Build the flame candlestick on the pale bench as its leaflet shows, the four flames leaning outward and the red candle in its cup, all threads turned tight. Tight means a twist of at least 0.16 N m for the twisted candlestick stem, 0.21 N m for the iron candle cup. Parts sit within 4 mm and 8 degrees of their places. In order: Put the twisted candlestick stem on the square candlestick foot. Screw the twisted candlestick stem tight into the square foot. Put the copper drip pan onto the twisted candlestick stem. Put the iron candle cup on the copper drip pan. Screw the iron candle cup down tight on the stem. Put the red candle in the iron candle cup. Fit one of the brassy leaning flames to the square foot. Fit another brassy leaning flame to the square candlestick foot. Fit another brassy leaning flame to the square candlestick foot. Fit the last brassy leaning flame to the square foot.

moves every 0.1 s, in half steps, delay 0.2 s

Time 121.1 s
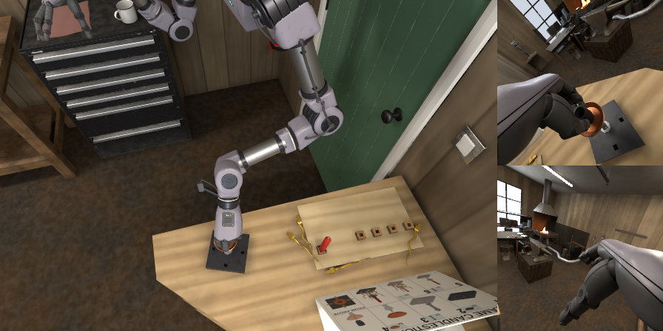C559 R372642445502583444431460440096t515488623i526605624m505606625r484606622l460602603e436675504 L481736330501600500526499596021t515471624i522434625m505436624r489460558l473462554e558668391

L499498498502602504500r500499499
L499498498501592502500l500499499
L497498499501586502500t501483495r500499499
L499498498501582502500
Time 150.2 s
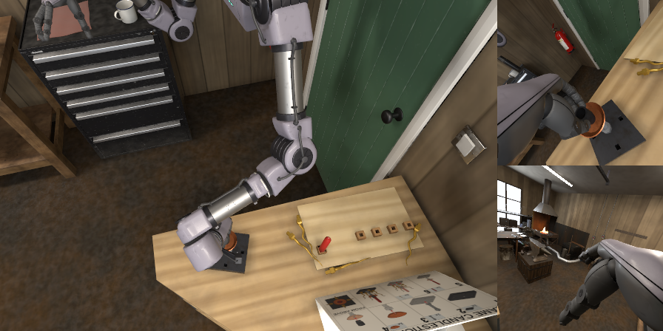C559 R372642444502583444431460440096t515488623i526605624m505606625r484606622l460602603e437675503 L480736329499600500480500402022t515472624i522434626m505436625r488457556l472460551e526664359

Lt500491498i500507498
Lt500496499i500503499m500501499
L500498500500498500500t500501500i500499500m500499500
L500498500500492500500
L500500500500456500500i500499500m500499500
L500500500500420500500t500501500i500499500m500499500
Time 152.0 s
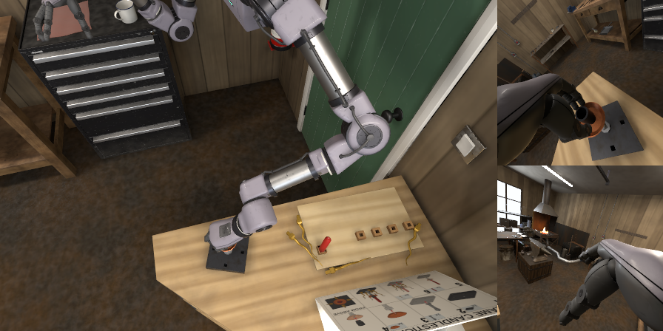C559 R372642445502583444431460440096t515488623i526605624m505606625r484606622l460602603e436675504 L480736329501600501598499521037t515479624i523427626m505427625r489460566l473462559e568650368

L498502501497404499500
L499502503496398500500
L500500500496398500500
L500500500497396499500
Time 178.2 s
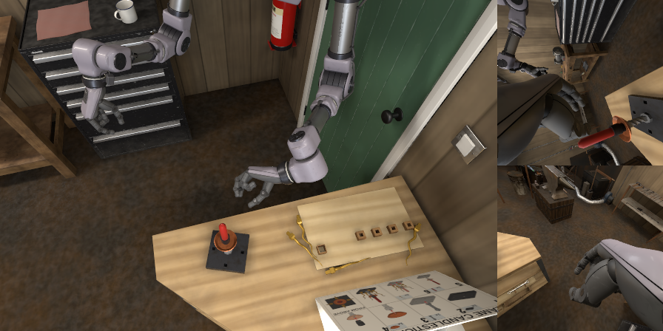C559 R394694405537593497429526434016t515524624i522567625m505543574r489540566l473538559e435676485 L499711356446557438574497432033t515477624i523430625m505430625r489460566l473462559e573680445

Rt499493502i501510503m500500502l500500501 L534482563499488507500
Rt499488503m500500502 L529484553500490504500
L520490535502492504500
Ri500501500
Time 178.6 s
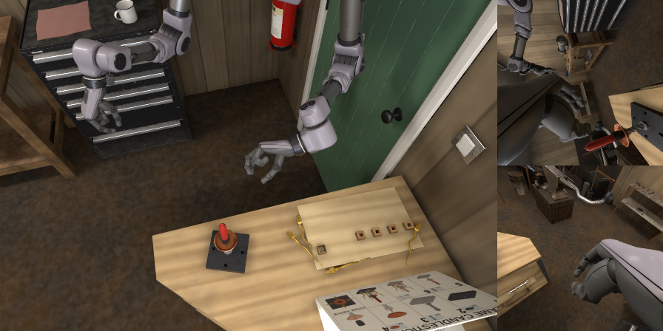C559 R394694405536593497429526434011t515528624i522565625m505544574r489540566l473538559e435676485 L507707371450554432581500441033t515477624i523430625m505430625r489460566l473462559e584678463

L501498502
hold
hold
B500500501
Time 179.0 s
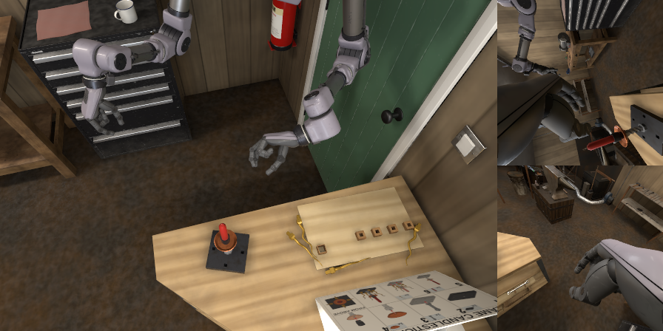C559 R394694404536593497429525434015t515525624i522567626m505544574r489540567l473538560e435676485 L509706374452554431583502444033t515477624i523430625m505430625r489460566l473462559e585677465

B501499505
B501498510
B501497515
B502496521
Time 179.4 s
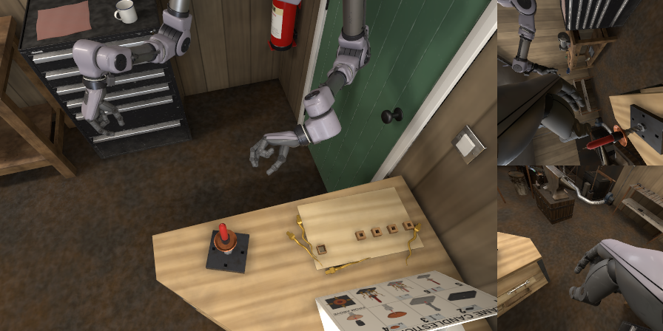C559 R395694403536593497430525433015t515525624i522567626m505544574r489540567l473538560e435676484 L510706374453554430583502445033t515477624i523430625m505430625r489460566l473462559e585677466

B503495527
B503494532
B503493536
B504492541
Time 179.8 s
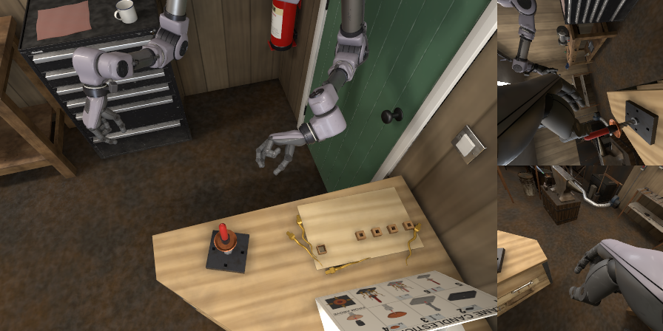C559 R400694394536593500436525428015t515525624i522567626m505544574r489540567l473538560e433676478 L517706374458554427587502451033t515477624i523430625m505430625r489460566l473462559e584677472

B505491546
B505490551
B506489555
B506489558
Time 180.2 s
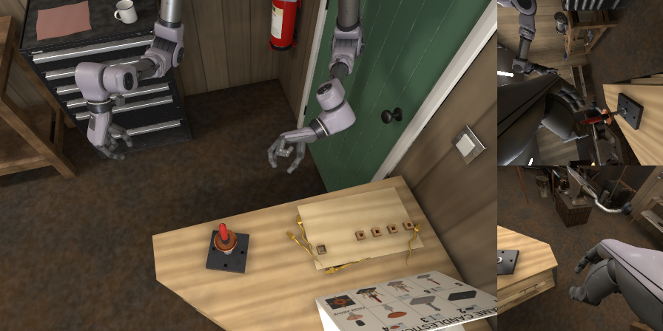C559 R409694378536593505446525420015t515525624i522567626m505544574r489540567l473538560e431676466 L528706375469554422593502464033t515477624i523430625m505430625r489460566l473462559e581677481

B507488563
B507488567
B507487571
B507486574
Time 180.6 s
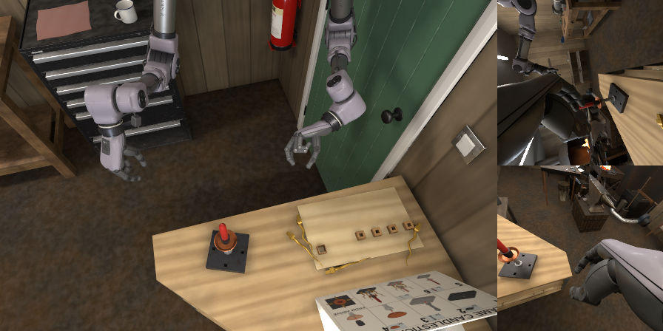C559 R426694360534593512462525411015t515525624i522567626m505544574r489540567l473538560e430676450 L543706379484554417598502482033t515477624i523430625m505430625r489460566l473462559e576677493

B508486576
B509485578
L502500499499500498500 B509485580
B509485583
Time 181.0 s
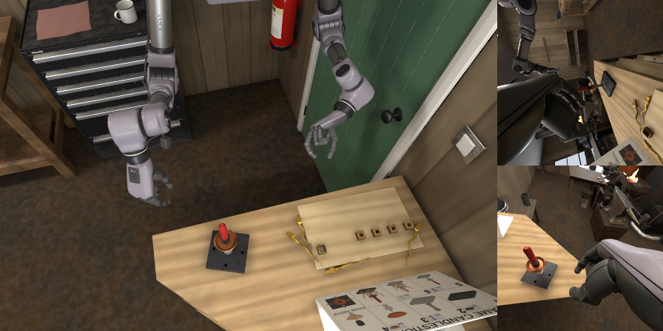C559 R450694342531593520483526405015t515525624i522567626m505544574r489540567l473538560e434676431 L560706387503554416600502505033t515477624i523430625m505430625r489460566l473462559e566677506

B509484585
B509484586
B509484586
B509484587
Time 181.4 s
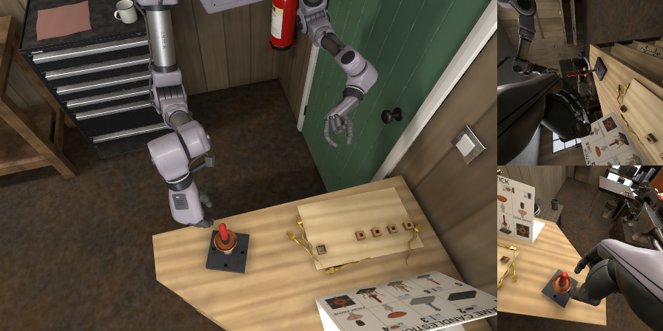C559 R480694330525593527508526404015t515525624i522567626m505544574r489540567l473538560e443676412 L575706401524554419596502529033t515477624i523430625m505430625r489460566l473462559e552677517

B509484586
B509484586
B509484587
B509484584
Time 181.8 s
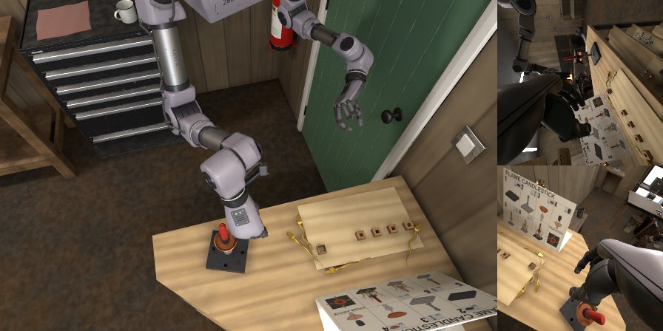C559 R515694325517593532533526409015t515525624i522567626m505544574r489540567l473538560e457676394 L588706419544554428585502553033t515477624i523430625m505430625r489460566l473462559e535677525

B509484583
B509485582
B509486579
B508486577
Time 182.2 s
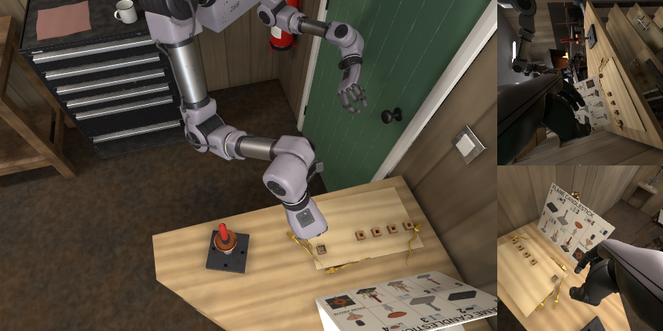C559 R548694329508593535554526420015t515525624i522567626m505544574r489540567l473538560e474676382 L595706438561554441569502573033t515477624i523430625m505430625r489460566l473462559e517677528

B508485576
B507486572
B507487568
B507488566
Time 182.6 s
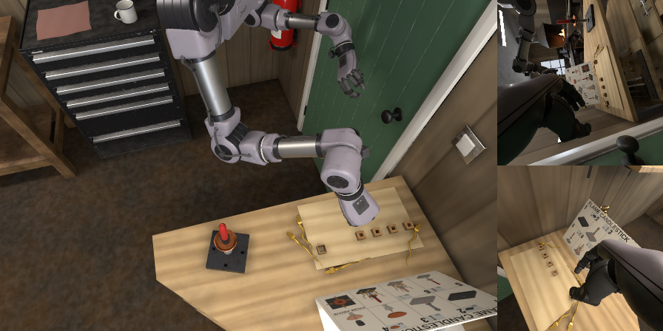C559 R576694340500593536571526434015t515525624i522567626m505544574r489540567l473538560e492676374 L597706457573553457550502586033t515477624i523430625m505430625r489460566l473462559e500677526

B506489562
B506489558
B505490553
B505491548
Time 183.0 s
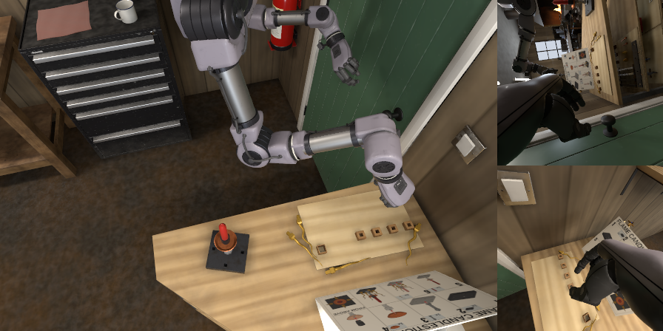C559 R597694354493593536582526449015t515525624i522567626m505544574r489540567l473538560e508676372 L595706473580554472533501594033t515477624i523430625m505430625r489460566l473462559e487677522

B505491544
B504492541
B503493536
B503494531
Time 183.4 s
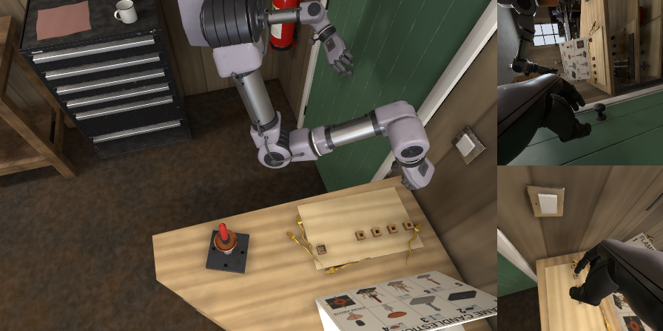C559 R610694366488593534588525461015t515525624i522567626m505544574r489540567l473538560e520676371 L592706483583553483520502598033t515477624i523430625m505430625r489460566l473462559e479677518

B503495525
B502496519
B501498514
B501499509
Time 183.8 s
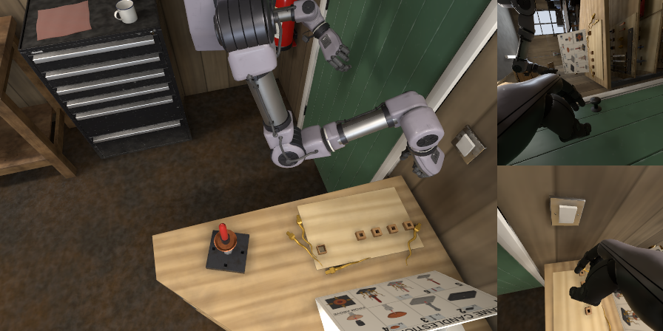C559 R617694374486593533591525468015t515525624i522567626m505544574r489540567l473538560e526676372 L590706489584553489512501599033t515477624i523430625m505430625r489460566l473462559e474677514

L500500500
hold
hold
hold
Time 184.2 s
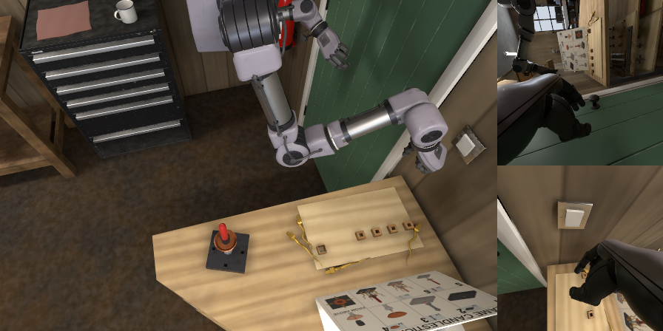C559 R618694375485593533592525470015t515525624i522567626m505544574r489540567l473538560e528676372 L590706491584553491510501599033t515477624i523430625m505430625r489460566l473462559e473677514

hold
R500504500 L500504500
R500514500e500514500 L500514500e500514500
R500530500e500532500 L500528500e500532500
R500542500e500542500 L500542500e500542500
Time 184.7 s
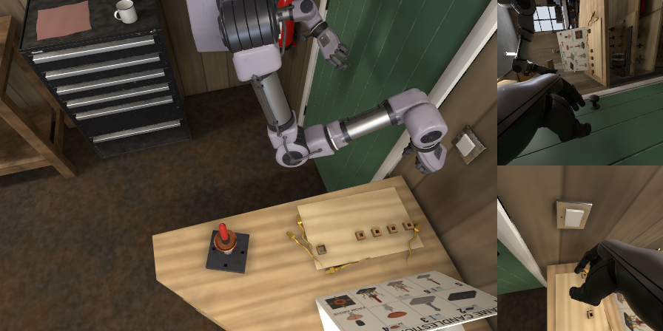C559 R618695375485593533592525470015t515525624i522567626m505544574r489540567l473538560e528677372 L590707491584553491510501599033t515477624i523430625m505430625r489460566l473462559e473678514

R500552500e496544502 L500552500e499544498
R500552500e496544502 L500552500e499542498
R500544500e498542501 L500544500e500542500
R500542500e500542500 L500542500e500542500
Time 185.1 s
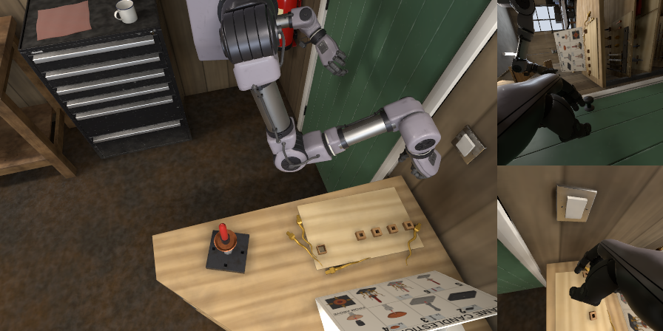C559 R618705375485593533592525470015t515525624i522567626m505544574r489540567l473538560e527686372 L590717491584553491510501599033t515477624i523430625m505430625r489460566l473462559e473687513

R500540500e500542500 L500540500e500542500
R500542500e500542500 L500542500e500542500
R500540500e500542500 L500540500e500542500
R500538500e502542499 L500540500e500542500
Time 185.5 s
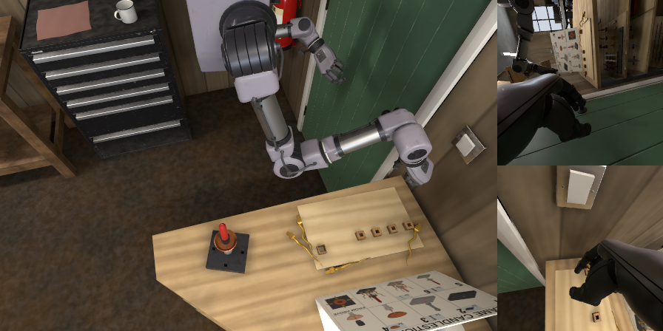C559 R618714375485593533592525470015t515525624i522567626m505544574r489540567l473538560e527695372 L590726491584553491510501599033t515477624i523430625m505430625r489460566l473462559e473696513

R500532500e504540498 L500532500e499542503
R500520500e504530498 L500520500e499530503
hold
L500500500
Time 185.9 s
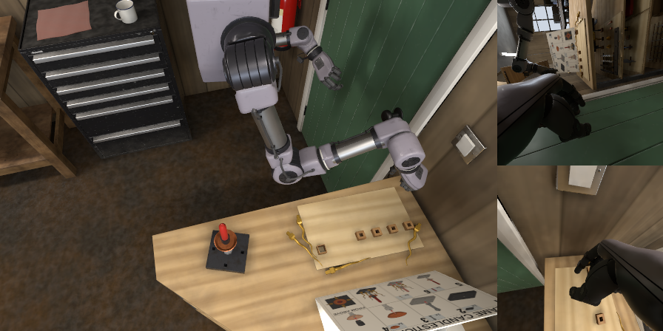C559 R618722375485593533592525470015t515525624i522567626m505544574r489540567l473538560e528703372 L590734491584553491510501599033t515477624i523430625m505430625r489460566l473462559e473705514

R500500500
hold
hold
R490524471492512511500
R479548441486524521500
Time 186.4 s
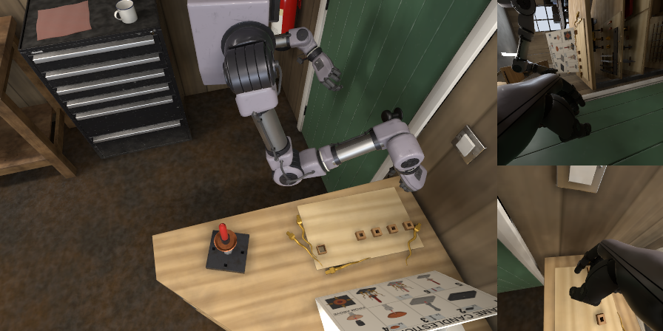C559 R618722375485593533592525470015t515525624i522567626m505544574r489540567l473538560e528703372 L590734491584553491510501599033t515477624i523430625m505430625r489460566l473462559e473705514

R470560421479530526500
R461564410473534527500
R457564405471536528500
R453560405471534528500
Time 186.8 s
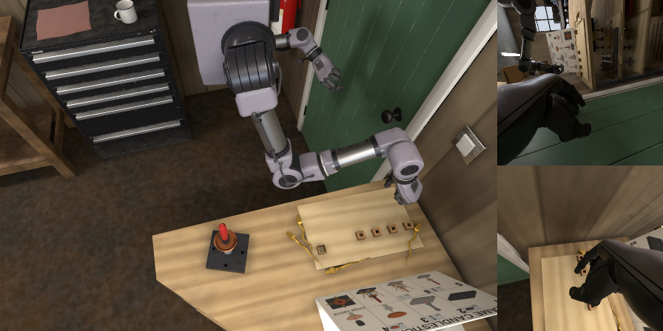C559 R613732362476594526580534450015t515525624i522567626m505544574r489540567l473538560e526703368 L590734490584553491510501599033t515477624i523430625m505430625r489460566l473462559e473705514

R445554404467534528500
R439546405466534526500
R432538409464532527500
R427532413462532528500
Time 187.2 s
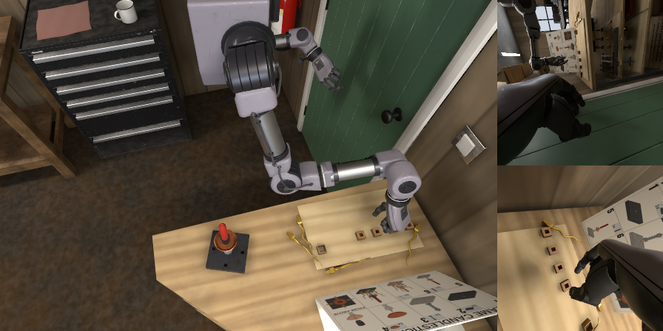C559 R602744341463592513557534425015t515525624i522567626m505544574r489540567l473538560e525702364 L590734491584553491510501599033t515477624i523430625m505430625r489460566l473462559e473705514

R425528421462530526500
R428524431463528525500
R431528443466524521500
R440534456470520517500
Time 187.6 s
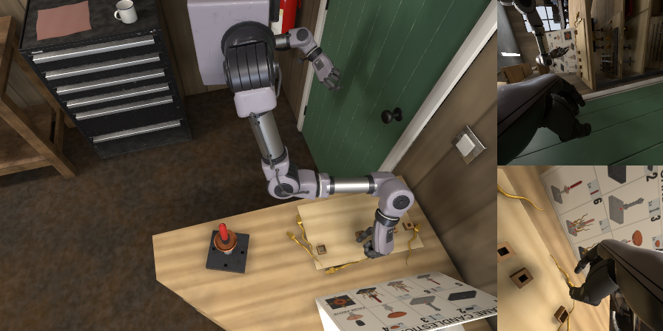C559 R585751322447585500532520407015t515525624i522567626m505544574r489540567l473538560e523702361 L590734491584553491510501599033t515477624i523430625m505430625r489460566l473462559e473705514

R455544473481512512500
R474544488
R487528497498500501500
hold
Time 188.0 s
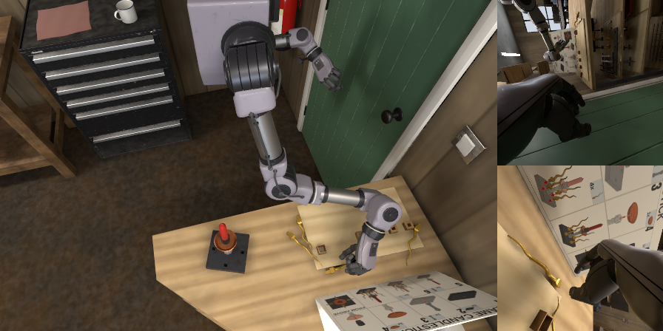C559 R574758314438578493518506402015t515525624i522567626m505544574r489540567l473538560e522702361 L589734491584553491510501599033t515477624i523430625m505430625r489460566l473462559e473705514

hold
hold
hold
R496518502
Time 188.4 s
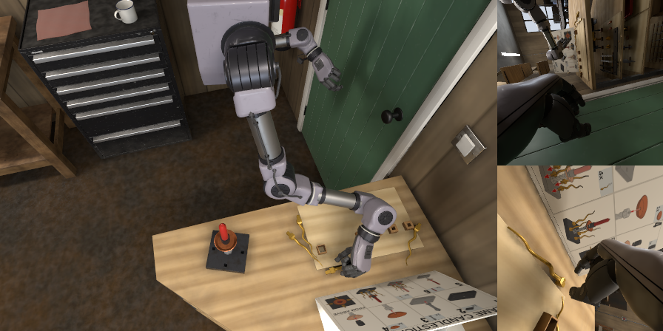C559 R573761314438578493518505402015t515525624i522567626m505544574r489540567l473538560e521703361 L590734491584553491510501599033t515477624i523430625m505430625r489460566l473462559e473705514

R494536501
R489542501
R488536499
R490528498
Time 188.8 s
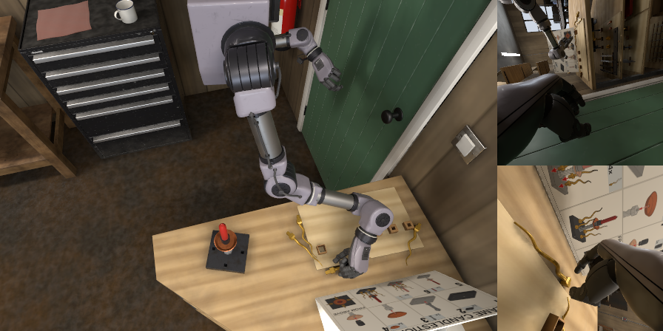C559 R571767314437578493518506402015t515525624i522567626m505544574r489540567l473538560e522703363 L590734491584553491510501599033t515477624i523430625m505430625r489460566l473462559e473705514

R493522499
R497512499
hold
hold
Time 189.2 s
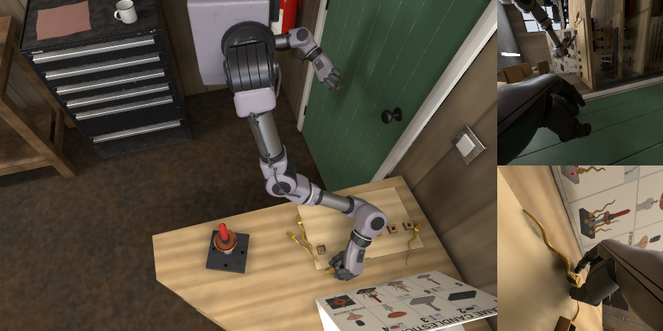C559 R570771313437578493518506402016t513525624i522567626m505544574r489540567l473538560e522703363 L590734491584553491510501599033t515477624i523430625m505430625r489460566l473462559e473705514

Rt502503500i500498500
Rt502506500i500495500
Rt502510500i499491500
Rt502512500i500495500
Rt502507500i499494500
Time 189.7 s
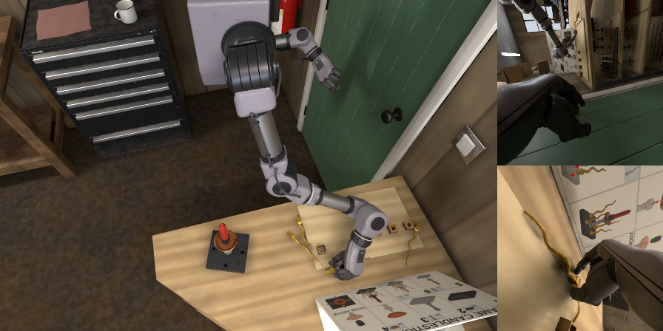C559 R570771313438578493518506402011t513527625i522562626m505544574r489540567l473538560e522703363 L590734491584553491510501599033t515477624i523430625m505430625r489460566l473462559e473705514

hold
Rt503511497i499490497m500500499r500501499l500500499
Rt505520493i499483492m500500497r500500497l500500497
R496502500t505522492i499482491
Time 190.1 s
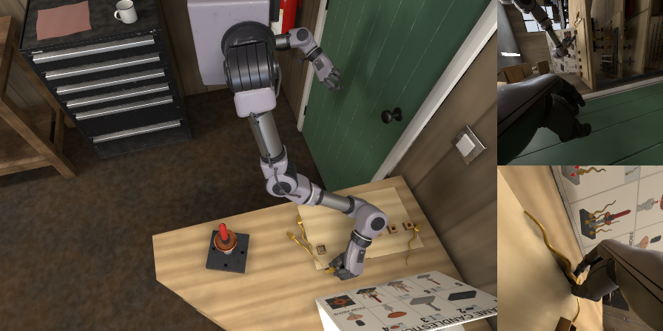C559 R570771313438578493518506402006t512530625i521558626m505544574r489540566l473538559e522703363 L590734491584553491510501599033t515477624i523430625m505430625r489460566l473462559e473705514

R498496501t505519493i499484492m500500497r500500497l500500498
R498488501t505522492i498479490m500500497r500500497l500500498
R500478500t504515495i498483493m500500497r500500497l500500498
R500472500t504509498i499488496m500500497r500500497l500500498
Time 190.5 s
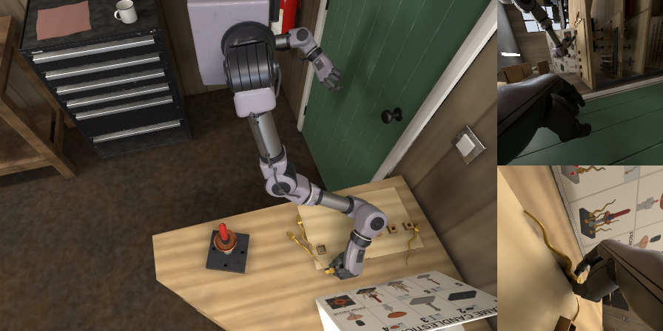C559 R570771314438578493518506402002t512534624i521559625m505544570r489540562l473538556e521703363 L590734491584553491510501599033t515477624i523430625m505430625r489460566l473462559e473705514

R499474498t505509498m500500497r500500497l500501498
R499478498t505512497i499486495m500500497r500501497l500501498
Rt505515495i499484493m500500497l500501498
Rt505518494i499482492m500500497r500501498l500501498
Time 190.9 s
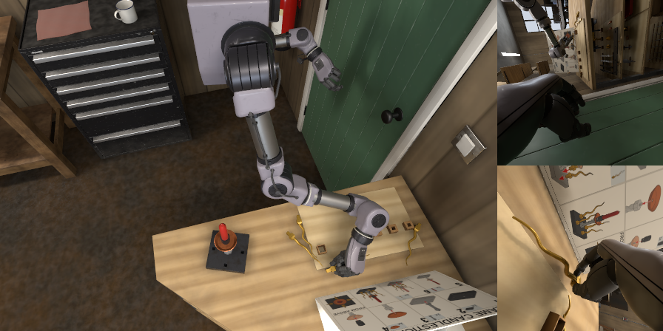C559 R570765313438578493518505402003t512533624i521559626m505544566r489540558l473539553e519703362 L590734491584553491510501599033t515477624i523430625m505430625r489460566l473462559e473705514

Rt505520493i498480491m500501498r500501498
Rt505522492i498478490m500501498r500501499l500501499
R503494501t506523491i498477489r500502499l500501499
R503476501509498500500
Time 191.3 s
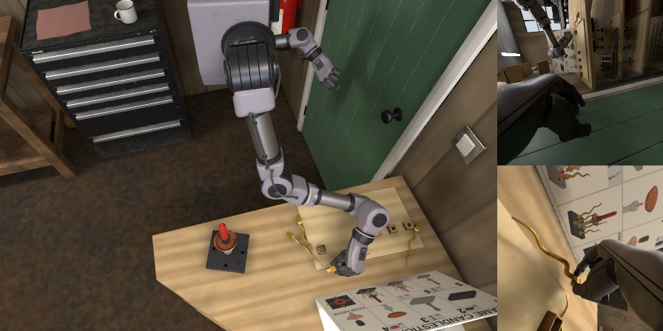C559 R570765313438578493518506402003t511533624i521558625m505545563r488542556l472540551e519703362 L590734491584553491510501599033t515477624i523430625m505430625r489460566l473462559e473705514

R504458503518494500500
R504460503528490502500
R505472506537486502500
R509480509540484500500
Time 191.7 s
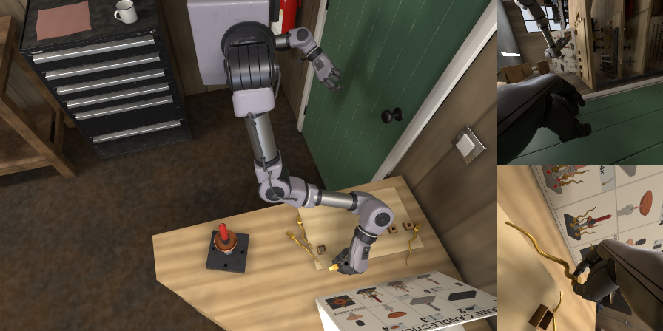C559 R570758314437578500523518404002t511534623i521558625m505545562r488543556l472540551e516702357 L589734491584553491510501599033t515477624i523430625m505430625r489460566l473462559e473705514

R512482510539482498500
R513484512540480496500
R512484514539480494500
R513484516538480490500
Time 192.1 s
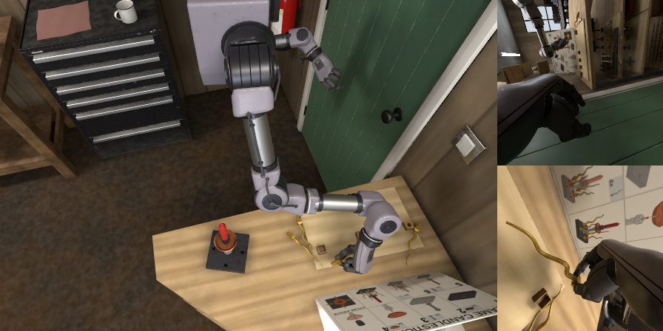C559 R572754317437577514535544417002t511534623i521558625m505545562r488543556l472540551e514699348 L590734491584553491510501599033t515477624i523430625m505430625r489460566l473462559e473705514

R516482519537480488500
R519482520536480487500t508521492
R521482523537478484500
R522484522535480485500
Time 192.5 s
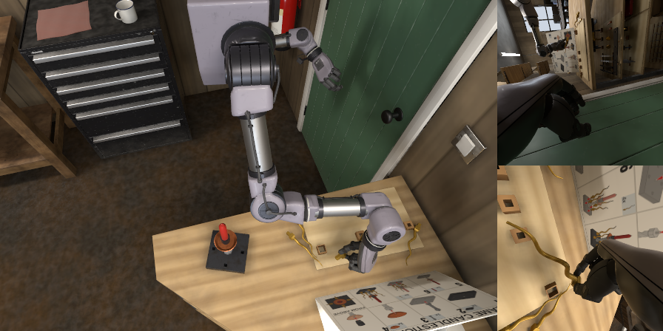C559 R576751322440576525551560439002t511534623i521558625m505545562r488543556l472540551e511693338 L590734491584553491510501599033t515477624i523430625m505430625r489460566l473462559e473705514

R524486521536480482500
R529488521534480479500
R530492519532482475500
R532496520531484473500
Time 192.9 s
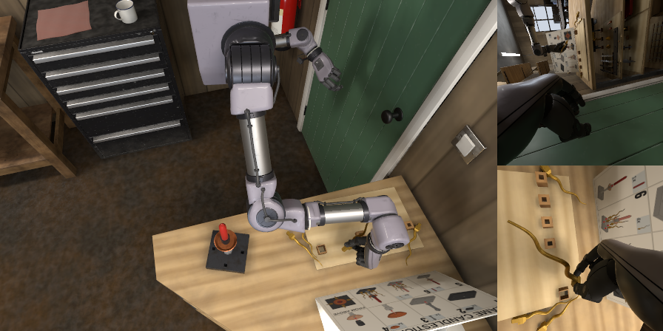C559 R581748327445576535567565465002t511534623i521558625m505545562r488543556l472540551e510687330 L590734491584553491510501599033t515477624i523430625m505430625r489460566l473462559e473705514

R534498519530486471500
R538502519529488470500t509522492i498476488
R538508517529490470500
R535510516529492468500
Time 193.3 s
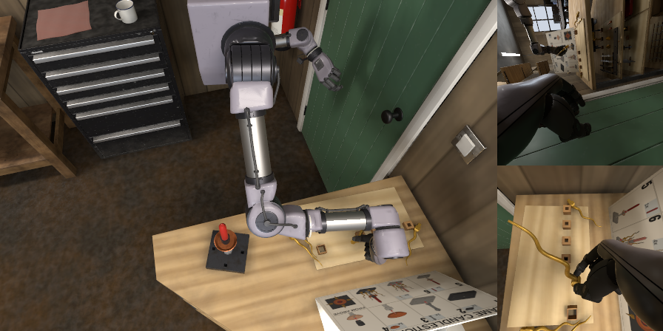C559 R589747332455577546583555488002t511534624i521558625m505545562r488543556l472540551e510684326 L590734491584553491510501599033t515477624i523430625m505430625r489460566l473462559e473705514

R530512516528490466500
R525516514523488466500
R523520515521488467500
R518528513516490470500
